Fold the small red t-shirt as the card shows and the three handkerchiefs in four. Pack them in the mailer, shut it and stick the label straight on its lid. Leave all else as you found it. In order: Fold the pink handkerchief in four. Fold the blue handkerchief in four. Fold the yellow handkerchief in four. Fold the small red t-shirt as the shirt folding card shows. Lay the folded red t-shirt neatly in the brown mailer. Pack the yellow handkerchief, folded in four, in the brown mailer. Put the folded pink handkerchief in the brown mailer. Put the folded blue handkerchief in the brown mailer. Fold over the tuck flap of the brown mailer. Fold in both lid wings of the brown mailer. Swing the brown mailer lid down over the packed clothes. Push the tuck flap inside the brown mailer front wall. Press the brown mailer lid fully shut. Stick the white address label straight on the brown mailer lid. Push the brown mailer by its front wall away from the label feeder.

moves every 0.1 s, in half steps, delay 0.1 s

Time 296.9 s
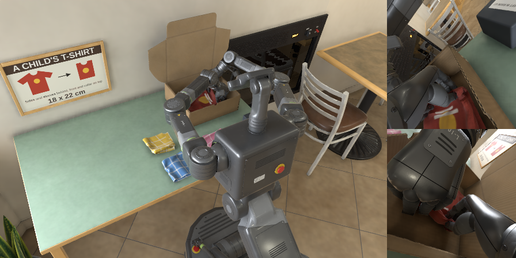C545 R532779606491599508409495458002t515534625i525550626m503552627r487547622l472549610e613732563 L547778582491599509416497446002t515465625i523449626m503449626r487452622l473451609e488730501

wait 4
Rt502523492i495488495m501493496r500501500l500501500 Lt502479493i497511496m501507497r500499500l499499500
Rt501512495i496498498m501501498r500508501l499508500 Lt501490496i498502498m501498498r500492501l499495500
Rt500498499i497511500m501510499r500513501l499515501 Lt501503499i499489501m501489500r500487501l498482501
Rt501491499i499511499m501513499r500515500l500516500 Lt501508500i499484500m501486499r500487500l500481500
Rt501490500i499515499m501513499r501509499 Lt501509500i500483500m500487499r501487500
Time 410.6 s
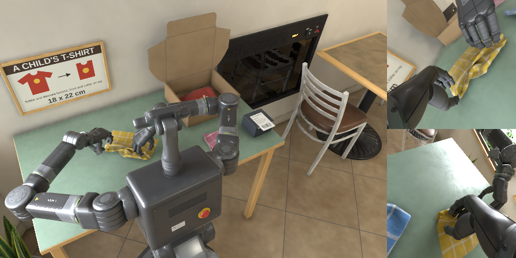C545 R455780487502599512416508446031t514524624i521570626m504570625r487570622l472572609e548730514 L407781494504597524449523417030t515476624i521431625m504430625r487430622l472428609e365742390

hold
R502486499498500501500t501499500i500501500m500501500r500501500 L501484502496498498500t500501500i500499500m500499500l500499500
R502474499494502500500l500501500 L500472506493496495500t500502500r500499500l500498500
R503468503493504498500t500499500e500482500 L499464511492494494500
R502468506493504498500t500498500i500501500m500501500r500501500l500502500 L501466513490494495500i500498500m500499500r500498500
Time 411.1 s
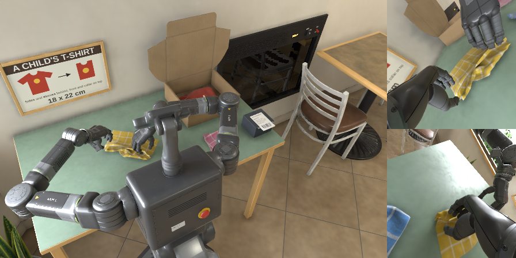C545 R455777487503600509415507447032t515524624i521571626m504571625r487571622l472573609e548728514 L406777495506598520452521415033t515477624i521430625m504429625r487429622l472426609e365740393

R502470511492504499500l500501500 L502468517490490495500
R503476513490506501500i500501500m500501500r500501500l500501500 L501478520490488498500t500501500m500499500l500499500
R506480519493510501500 L505482524492484499500
R507484526495512504500t500499500i500501500m500501500r500501500l500501500 L508484530494482502500m500499500
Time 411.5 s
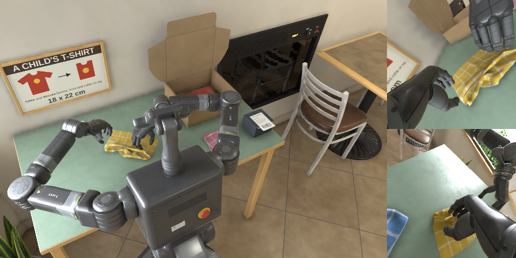C545 R455771490503600502413504451035t515522624i521572626m504572625r487572622l472574609e550726514 L407772500507599514460515410035t515478624i521428625m504428625r487427622l472426609e366737399

R510486533498514507500 L510486533494480502500e510482539
R512490538498514507500t500499500i500501500m500501500r500501500l500501500 L512486538494480502500t501501500i500499500m500499500r500499500l500499500e514478546
R510492539498514507500 L513488539494480502500
R509494537497514505500 L511492540495482504500t500501500
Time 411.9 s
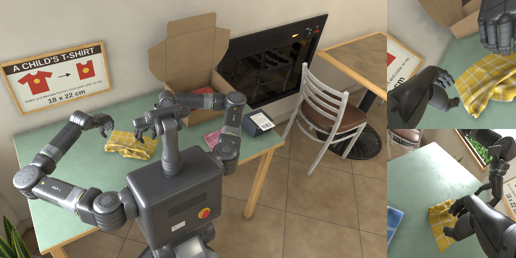C545 R457769498498600500408499460036t515521624i521573626m504573626r487573622l472575609e556727513 L409769508504599510473511404036t515479624i522427625m504427625r487427622l472425609e369733408

R510500533497512505500 L510498539497482503500
R511506528498510504500 L509502537496482501500
R508512525500510503500 L508510533496484501500
R507514523501510502500 L505516530497488500500
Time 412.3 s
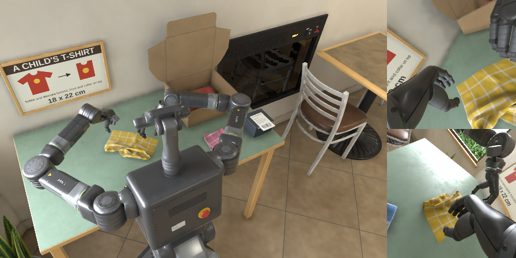C545 R459771505495600499405495468037t515521624i521573626m504573626r487573622l472575609e560729512 L411770516501600507486507401037t515479624i522427625m504427625r487427622l472425609e374732417

R507516518500508500500 L504520526497488500500
R506514513500506500500 L504516523498490501500
R504508507 L503508513
hold
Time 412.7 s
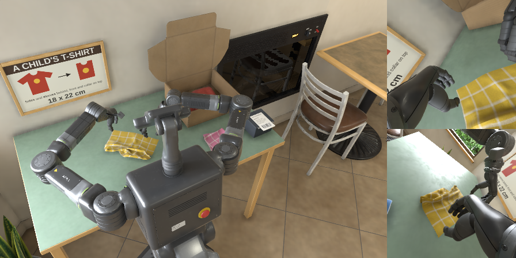C545 R460774509495600499404495473037t515521624i521573626m504573626r487573622l472575609e562730511 L411774521501600505492505400037t515479624i522427625m504427625r487427622l472425609e377733422

hold
hold
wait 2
R497498497
hold
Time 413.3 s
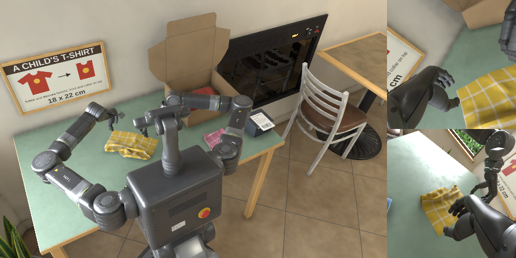C545 R460774509495600499404495472037t515521624i521573626m504573626r487573622l472575609e562730511 L411774521501600505492505400037t515479624i522427625m504427625r487427622l472425609e377733422

hold
hold
R500498497500496500500 L502502496
R502500499498494501500t500501500i500499500m500499500r500499500l500499500 L502508493500498500500t500499500i499501500m500501500r500501500l500501500
R502504499498490501500 L503514492t500496499
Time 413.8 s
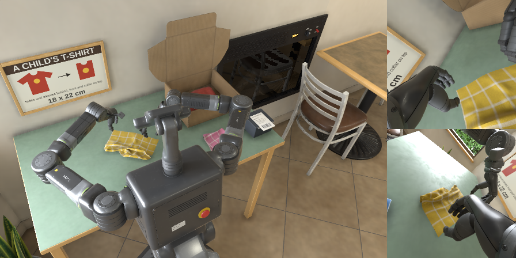C545 R460774509495600499405495471037t515521624i521573626m504573626r487573622l472575609e561730511 L411775521501600505492505400037t515479624i521427625m504427625r487427622l472425609e377734422

R503508500500488500500i500498500r500498500l500498500e496502501 L505516493t500498500m500502500r500502500l500502500
R502512499500488500500t500501500m500499500e493502501 L505518493t500498500m500501500
R500516500500486500500r500498500 L503518495t501494499i500502500m500501500r500502500l500502500
R502520499500486500500t500505499i500497499m500498499r500499500 L502520496t500501500i500499500m500499500
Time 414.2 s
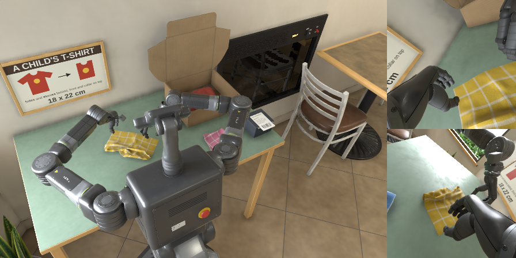C545 R460777509495600498407494463034t515522624i521571626m504571625r487571622l472573609e560732512 L412779520501600505493505400033t515476624i521428625m504429625r487429622l472427609e377736421

R502522499500488500500t500501500i500499500m500499500 L500520497t500496499i500502500m500502500
R502524499500490500500 L500520497t500503500i500501500m500501500
R499524498 L500518497t500498500
R500522497 L500514497t500493499i500503500m500501500
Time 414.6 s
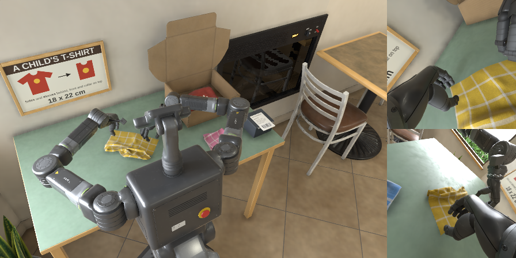C545 R460782509495600497411494455031t515524624i521570626m504570625r487571622l472573609e559735512 L412784520501600505493505400030t515475623i521430625m504430625r487430622l472428609e377738421

R500520497 L500510497t501488498i500505499m500502499
Lt500504501i501500500m500500501
R500502497 Lm500499501
Li500497501
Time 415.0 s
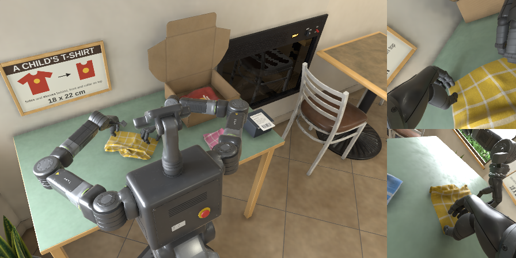C545 R460786509495600497411494455032t515524624i521570626m504570625r487571622l472573609e559736511 L412786520501600505493505400024t516470623i521432625m504431625r487430622l472428609e377739421

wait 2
L502498499
R499500498 L502500499
R499502498 L500502497
R500504497 L500504497
